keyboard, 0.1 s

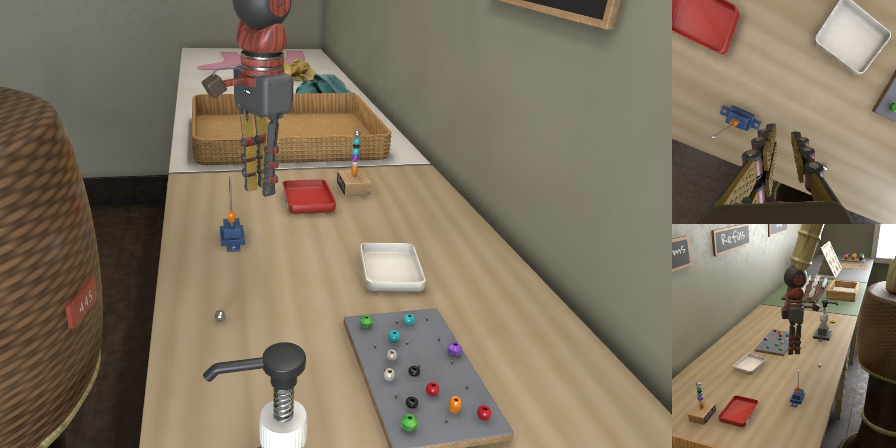R -100 371 846, 0 100 1, 63 1 -77, 21. Camera 531, 2 47 88, 100 -5 0

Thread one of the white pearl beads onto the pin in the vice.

> d15 f6 s19 q1
